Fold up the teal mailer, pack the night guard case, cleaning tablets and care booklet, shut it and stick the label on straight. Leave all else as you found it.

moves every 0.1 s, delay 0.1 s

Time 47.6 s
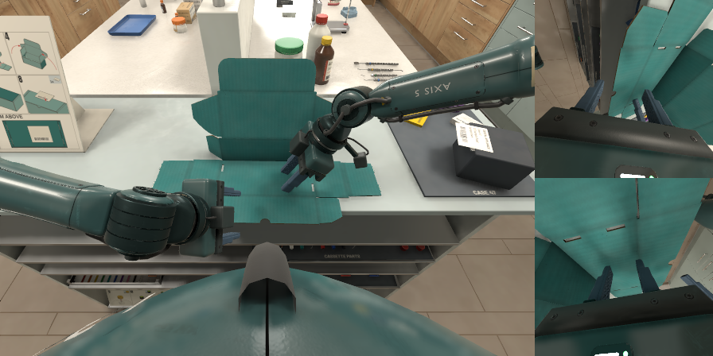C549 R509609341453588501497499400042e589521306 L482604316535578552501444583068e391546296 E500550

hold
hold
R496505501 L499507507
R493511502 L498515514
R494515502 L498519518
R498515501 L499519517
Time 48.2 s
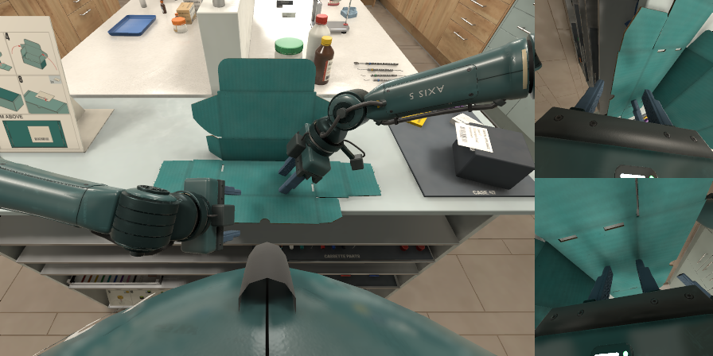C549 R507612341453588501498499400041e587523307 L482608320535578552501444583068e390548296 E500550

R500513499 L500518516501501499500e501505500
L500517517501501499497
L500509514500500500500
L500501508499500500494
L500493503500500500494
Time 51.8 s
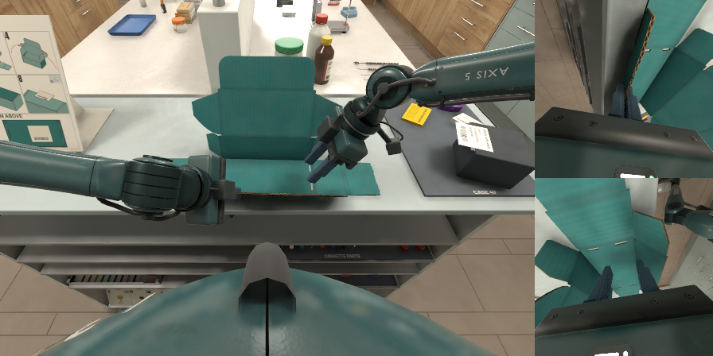C549 R527598339455589500498499400042e604519295 L482605329536580549502447585003e390541297 E500550

R545487478500499498500e539506463 L501501504480499501500
R537496470e535511463 L501501504479499501500
R514511468500499498500e523517477 L501502504479499501504
R493523471 L501503504479499500500
R488519482 L501503504479499500500
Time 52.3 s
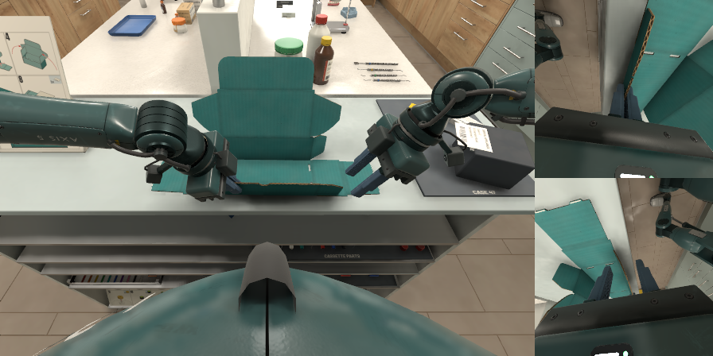C549 R540598326457590500500500400042e618523281 L482604332535591522501476597003e393535299 E500550

L502504504480499500500
L502504504480499500500
R499502500 L503505504480499501500
L503505504479499501500
L503505503482499500500
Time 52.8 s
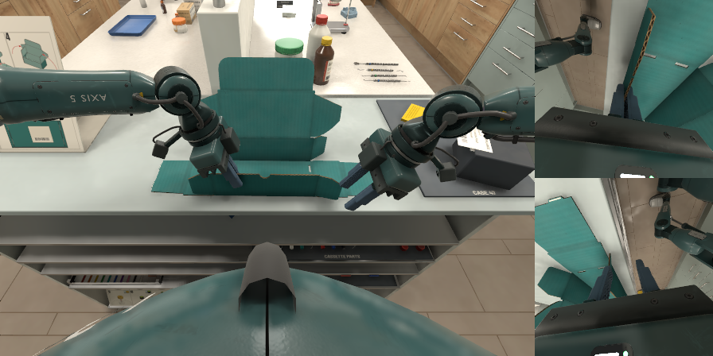C549 R538600323457590501499501400042e618525282 L482604334534593490501510599003e399536303 E500550

L503505499495499500500
L503504495509499500500
L503504493514499500500e489490493
L503504494511500500500
L503504496506500500500
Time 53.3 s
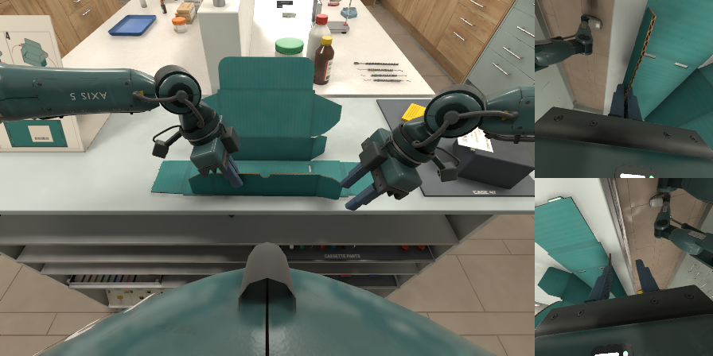C549 R538600323457590501499501400042e618524282 L482603334534594495500505600003e399535304 E500550

hold
hold
hold
R493515498499500500500
R488526497499501500500
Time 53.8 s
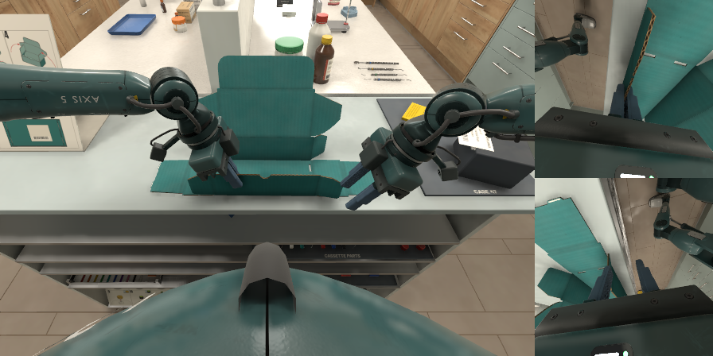C549 R538600323458591501499501400041e618525282 L482603333534594499500501600003e398534302 E500550

R488527505e489513518
R499502503499500500500e499500501 L499502503499500500500
R500502501499500500500
L501502502
hold
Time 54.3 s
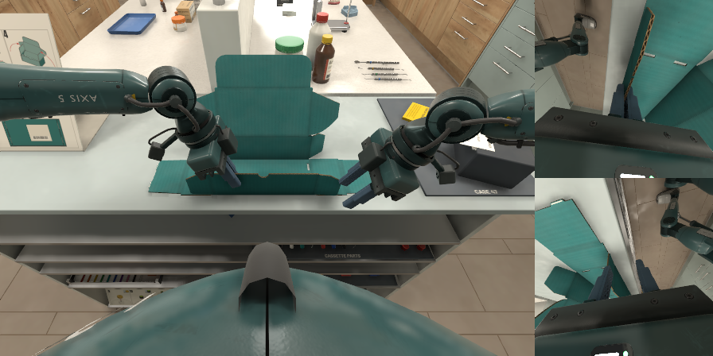C549 R537600324457590507496506400042e618525281 L481603333534594499500502600003e397534302 E500550

L502501500500500500500
hold
R499506494497498499500 L502502500
R501510487495497499500 L502504500
R498517485494496499500
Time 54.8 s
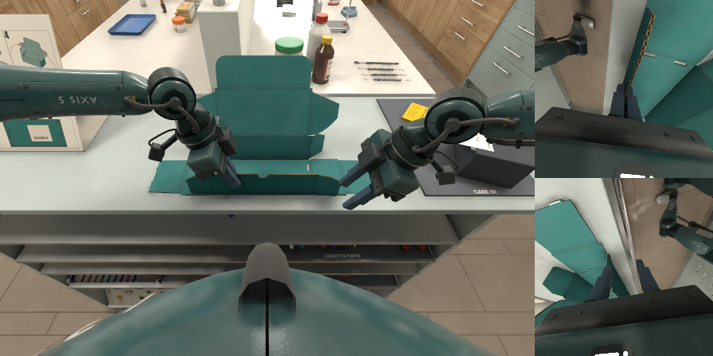C549 R537600323457590506497505400042e618525281 L481603334534594499500501600003e397534302 E500550

R493526490493496498500
R492528494493497498500
R494513501
hold
hold
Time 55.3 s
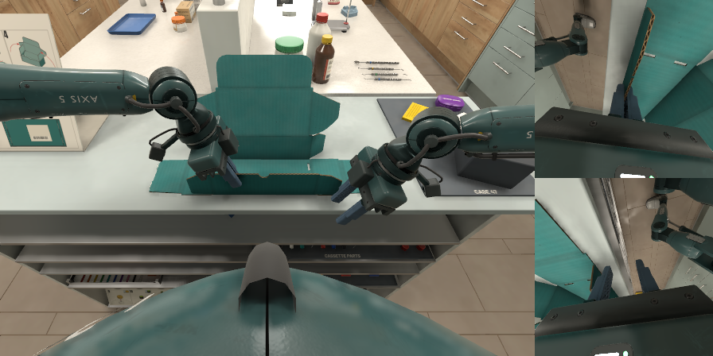C549 R535608320458591498501498400042e616528285 L482603333534594499500501600003e398534302 E500550

hold
hold
hold
R501499501
hold
R501500501
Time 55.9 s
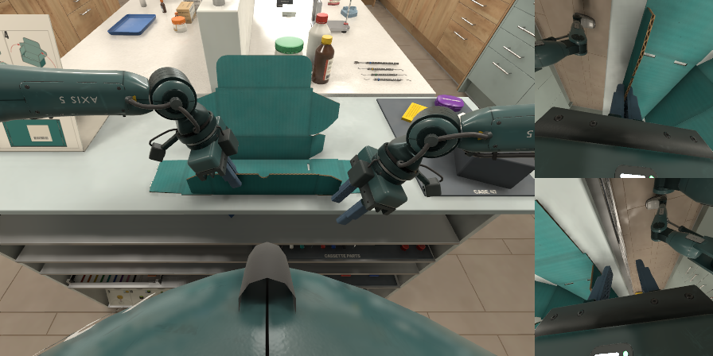C549 R535608320458591498501498400042e616527285 L482603334534594499500501600003e398534302 E500550

hold
hold
R498499508501501500500
R496498515502502500500
R497499519
R499500520
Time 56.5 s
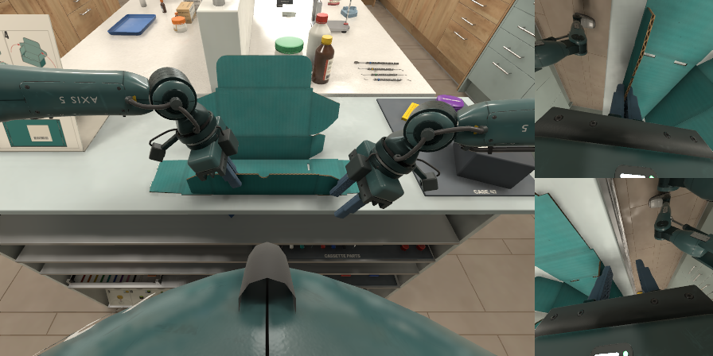C549 R534607324458591500500500400042e615527286 L482603334534594499500501600003e398534302 E500550

R495500521
R489500521
R482500516
R478501510e483497516
R477501503500500501500e484496514
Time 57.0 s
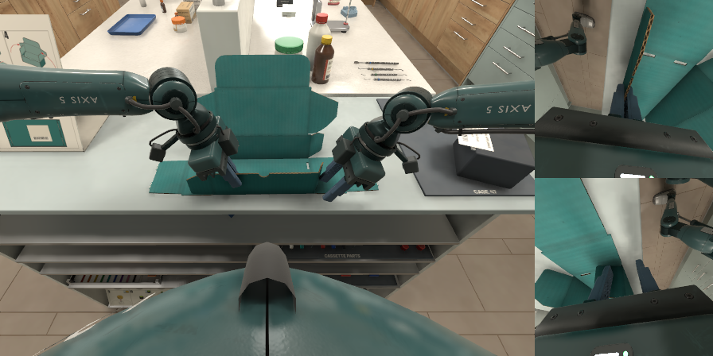C549 R529607333458591500500500400042e609528293 L482603334534594500499501600003e398534302 E500550

R479500497
R481500492
R484500491500500500495
R489500499
R493499508500500500495
